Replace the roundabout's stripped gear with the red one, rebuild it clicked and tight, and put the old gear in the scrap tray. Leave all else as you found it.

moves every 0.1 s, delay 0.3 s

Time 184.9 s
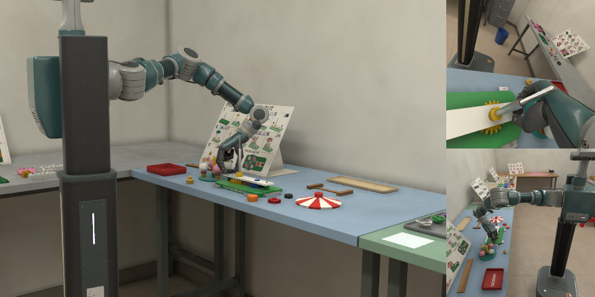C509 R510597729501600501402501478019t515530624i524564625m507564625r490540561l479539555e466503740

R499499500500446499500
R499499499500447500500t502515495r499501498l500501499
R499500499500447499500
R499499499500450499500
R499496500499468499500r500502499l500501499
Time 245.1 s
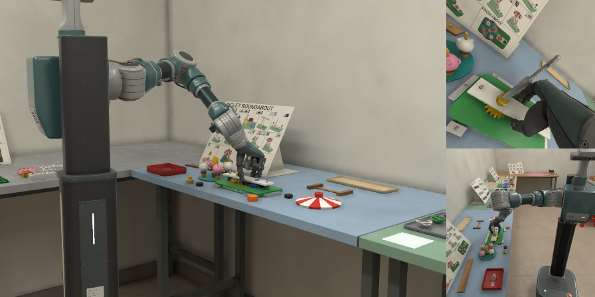C509 R526600710500600501580500561035t515520624i525569626m506570625r490543556l478542551e464505742

Rt502514497i499492498m500494498
Rt501505499i499497499m500498499
Rt500499500i500501500m500501500
Rt500499500i500501500m500501500
R500499499t500498500i500502500m500502500
Rt500498500i500502500m500502500
Rt500495500i500507500m500505500r500499501l500499501
Rt500497500r500497503
Rt501500500r500498506l501498505
Ri499501500m500502500r500499504l501499503
Rr500500503l501499505
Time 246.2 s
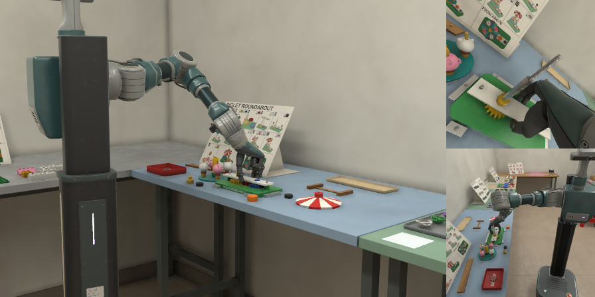C509 R526600710500600501579500561046t514515624i524576626m506575625r490542557l478541551e464505742

Rr500500502l500499504
R499497499r500500502l500499504
R499487499r500500502e495500501
R498478498r500500502
R492477493r500500502
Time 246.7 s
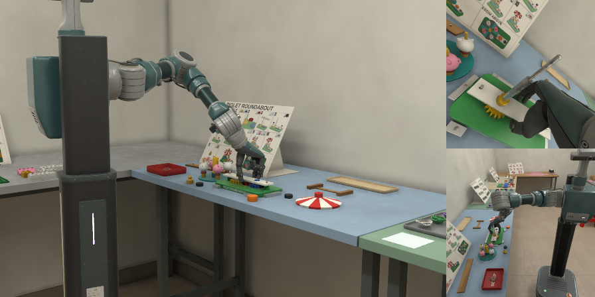C509 R526600710500600501579500561048t515516624i523578626m506578625r490540563l478539558e464505742

R484483486500498500500
R470491478500490500500r500500501
R457499475500480500500
R449506481500467500500
R446511492500457500500
